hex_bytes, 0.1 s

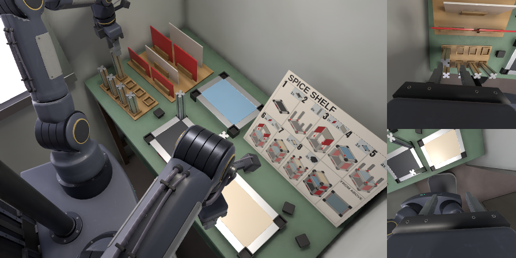R 14 599 194, 0 100 0, 40 0 -92, 70. L -292 782 845, 0 100 -1, 65 -1 -76, 42. Base. Camera 1746, 0 85 53, 100 0 0

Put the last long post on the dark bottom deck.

8008008008008008005D180B7D580B7F77FE7C59F1800800800
